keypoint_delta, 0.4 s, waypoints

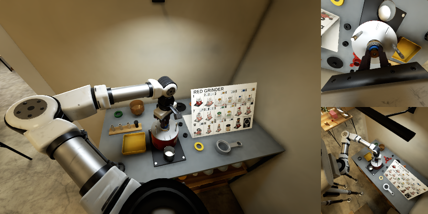R 23 468 369, 0 100 0, -69 0 -73, 23. Base. Head 4 44. Camera 632, 0 69 72, 100 0 0

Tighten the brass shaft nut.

R501500500490500467510500533 B500500500
